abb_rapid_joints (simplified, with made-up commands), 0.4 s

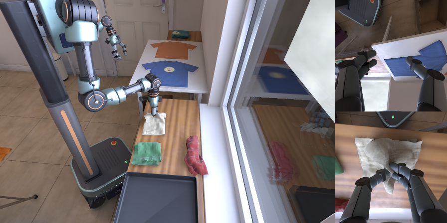R joints -17 12 106 12 -88 -52, 327 -289 76, 1 1 -100, 56 83 2, 0, tips 0 -9 145, 12 4 146, -12 4 147. L joints -8 23 124 44 -99 -131, 389 217 242, 14 -37 -92, 87 49 -7, 65, tips 0 42 145, 12 -40 146, -12 -40 146. Torso joints 826. Base. Camera -118 -1016 846, 45 60 -66, 81 -59 1
T_ROB_R: MoveAbsJ [-16.7,12.0,105.8,12.3,-88.0,-52.4], v10, fine, tool0;
T_ROB_R: g_MoveTo 0.0;
T_ROB_R: Set_thumb [0.0,-9.0,145.3];
T_ROB_R: Set_index [11.5,4.2,146.3];
T_ROB_R: Set_middle [-11.5,4.3,147.2];
T_ROB_L: MoveAbsJ [-7.8,22.7,123.6,44.0,-99.1,-130.8], v10, fine, tool0;
T_ROB_L: g_MoveTo 64.8;
T_ROB_L: Set_thumb [0.0,41.9,144.9];
T_ROB_L: Set_index [11.5,-40.1,146.4];
T_ROB_L: Set_middle [-11.5,-39.9,146.3];
Set_torso [826.4];
Set_base [0.0,0.0,0.0];

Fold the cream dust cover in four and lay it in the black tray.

T_ROB_R: MoveAbsJ [-16.8,12.5,107.6,12.8,-89.8,-51.9], v30, fine, tool0;
T_ROB_R: Set_thumb [0.0,14.0,132.4];
T_ROB_R: Set_index [11.5,-13.2,137.4];
T_ROB_R: Set_middle [-11.5,-15.8,136.7];
T_ROB_L: g_MoveTo 64.6;
T_ROB_L: Set_thumb [0.0,41.7,144.9];
T_ROB_L: Set_index [11.5,-40.0,146.4];
T_ROB_L: Set_middle [-11.5,-39.9,146.2];
